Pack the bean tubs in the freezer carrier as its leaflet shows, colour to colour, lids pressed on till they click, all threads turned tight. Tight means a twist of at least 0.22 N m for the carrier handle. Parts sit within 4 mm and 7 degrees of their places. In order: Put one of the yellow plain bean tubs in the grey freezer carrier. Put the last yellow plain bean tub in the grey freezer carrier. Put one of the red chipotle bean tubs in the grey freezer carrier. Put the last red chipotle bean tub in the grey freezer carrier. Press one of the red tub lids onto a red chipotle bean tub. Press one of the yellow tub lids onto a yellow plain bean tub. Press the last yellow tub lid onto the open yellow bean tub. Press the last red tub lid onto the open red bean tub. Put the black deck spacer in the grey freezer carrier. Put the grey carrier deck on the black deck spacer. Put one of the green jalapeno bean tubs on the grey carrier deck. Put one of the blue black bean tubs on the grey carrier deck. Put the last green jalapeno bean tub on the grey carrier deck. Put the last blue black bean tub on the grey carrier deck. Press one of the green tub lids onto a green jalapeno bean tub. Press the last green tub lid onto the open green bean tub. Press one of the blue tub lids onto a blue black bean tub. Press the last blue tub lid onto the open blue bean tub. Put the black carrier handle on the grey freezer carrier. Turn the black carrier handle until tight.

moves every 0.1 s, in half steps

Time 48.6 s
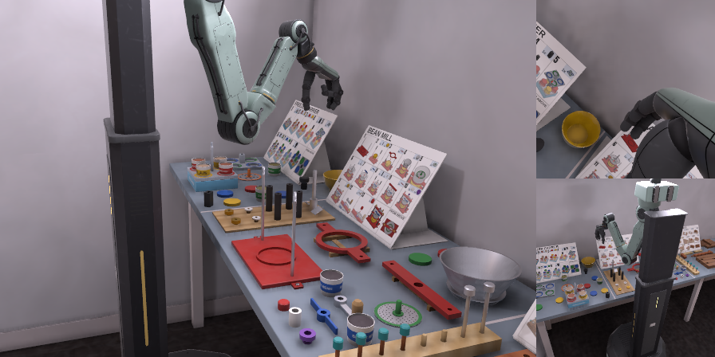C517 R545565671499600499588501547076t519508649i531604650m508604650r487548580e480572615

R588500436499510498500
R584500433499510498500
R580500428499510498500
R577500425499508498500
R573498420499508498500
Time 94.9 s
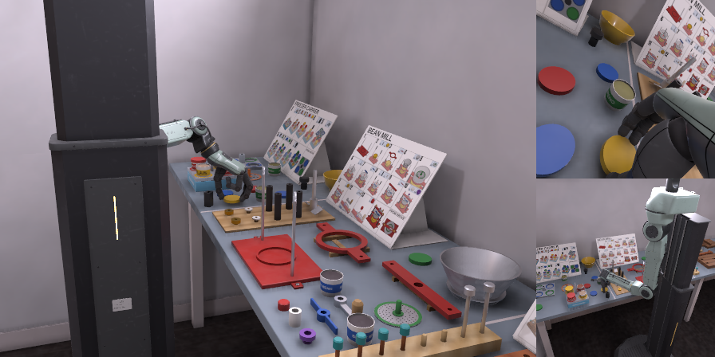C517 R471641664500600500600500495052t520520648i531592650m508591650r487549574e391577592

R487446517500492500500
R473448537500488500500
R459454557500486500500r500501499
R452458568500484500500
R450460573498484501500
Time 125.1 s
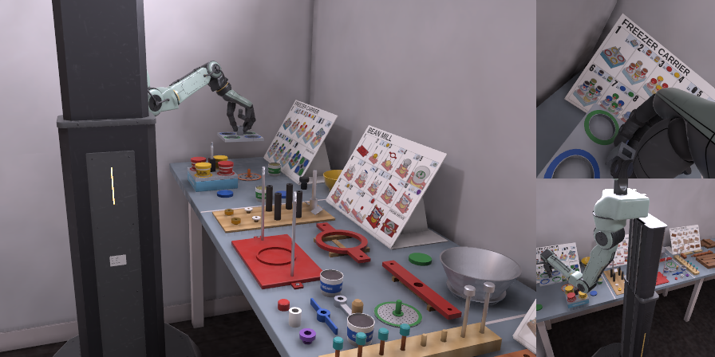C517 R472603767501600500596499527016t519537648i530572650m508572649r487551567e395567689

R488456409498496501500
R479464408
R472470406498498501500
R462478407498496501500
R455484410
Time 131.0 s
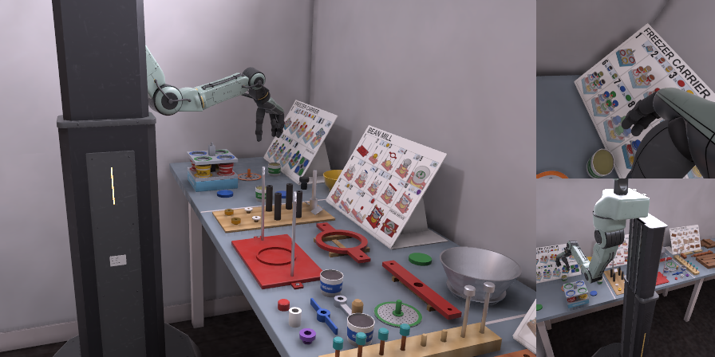C517 R502609750499600500560501580088t519503649i530610650m508610650r487548580e415563680

R533574522501484497500
R523576515501484497500
R511568507501488497500
R503552501501492497500
R497528499
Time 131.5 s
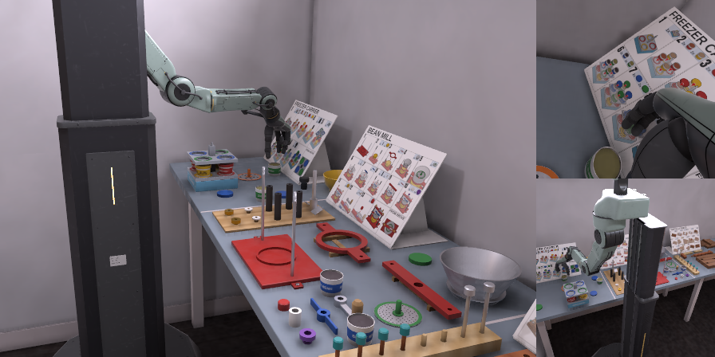C517 R508627754499600499548501588088t519503649i530610650m508610650r487548580e424556684

R498508501
hold
hold
hold
R500518500i500501500m500499500
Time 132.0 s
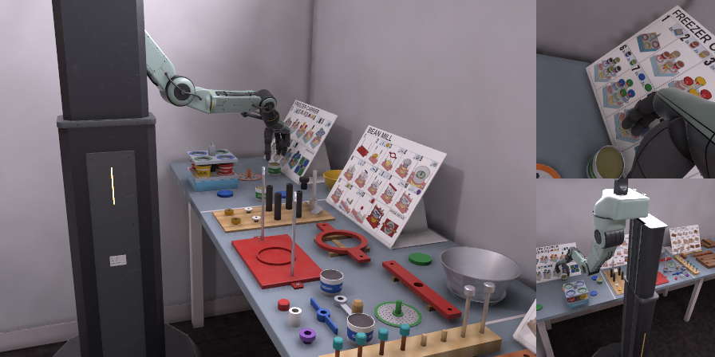C517 R508628754500600500548500588088t519503649i530610650m508610650r487548580e424556684

R500538500t500504500i500497500m500496500
R500546500t500507500i500494500m500492500
R500542500t500510500i500491500m500490500
R499534498t500511500i500490500m500489500
R499524498t500510500i500490500m500489500
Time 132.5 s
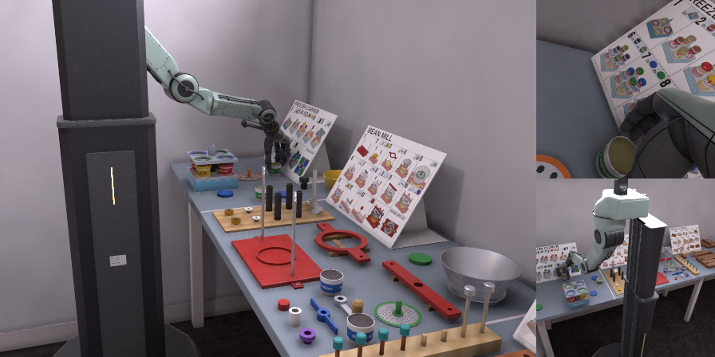C517 R508639754500600500548500588068t519513649i530601650m508599650r487548580e427554685

R499514498t500510500i500489500m500489500
Rt500509500i500489500m500489500
Rt500509500i500489500m500490500
Rt500505500i500494500m500499500
R498500501t500500499i500498499m500499499
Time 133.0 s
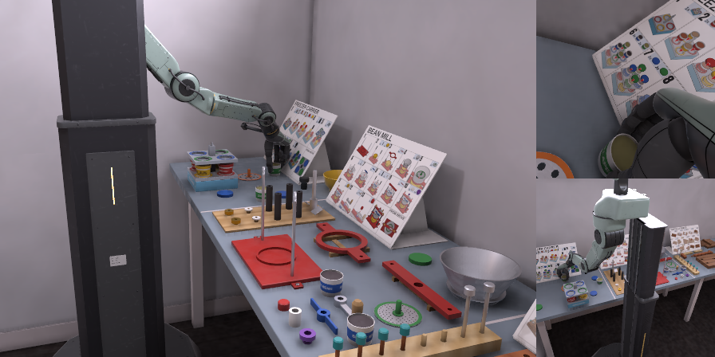C517 R508640754500600500548500588045t520522649i531586651m508586651r487548580e428553686

R498498501t500505499i500497499m500497499r500500499
R500484500t501510498i500495499m500493498r500500496
R500466500500502500500t501514498i499494499
R496450499500506500500r500500496
R490436497500510500500t501514498i499493499m499493498r500500497
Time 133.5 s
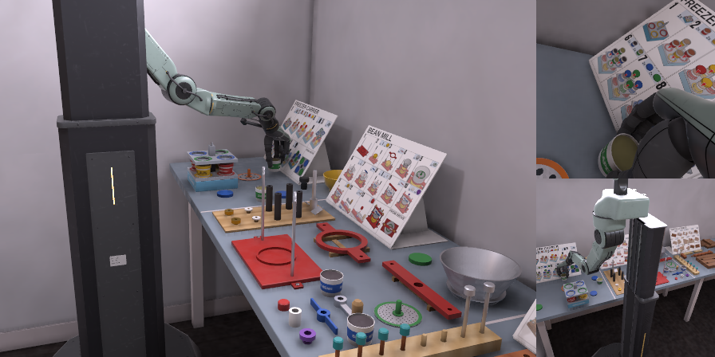C517 R508634754500600500550500587044t520523649i531586650m509586650r487548576e424556684

R480434492500512500500r500500497
R473436491500512500500r500500497
R465440487501514502500r500501497
R455444482499516503500
R443450478498516501500r500501497
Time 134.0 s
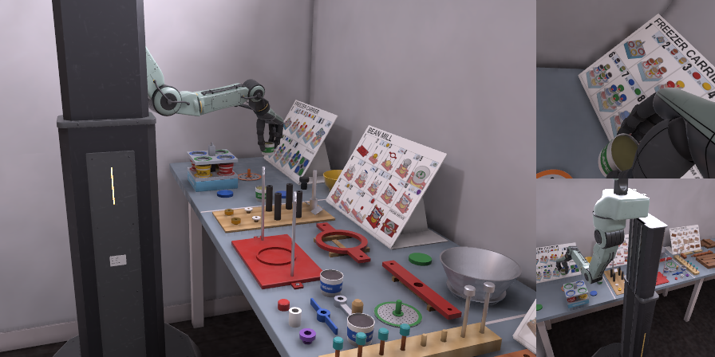C517 R500617750500600500561499579044t520523649i531585650m508585650r487549571e411565679

R429456475498518501500
R419462470499522503500
R411468466501522502500r500501498
R409476465499522503500
R408486463499520503500
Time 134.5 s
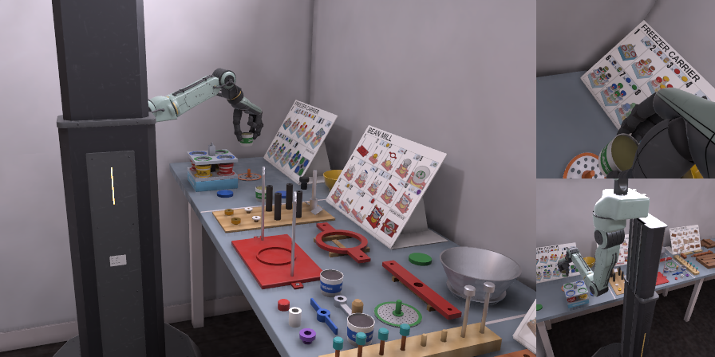C517 R478606742501600501576499565044t520522649i531585650m508585650r487551568e391574669

R409494465498520501500
R416502469498518501500
R427504473499514503500
R446510479499508503500
R467518486499506503500
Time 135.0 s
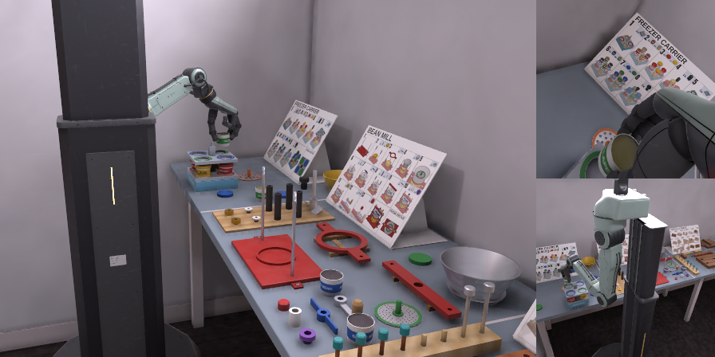C517 R457606733501600500585499553044t520522649i531585650m508585650r487551567e374577657

R483516493
hold
hold
hold
R502512499
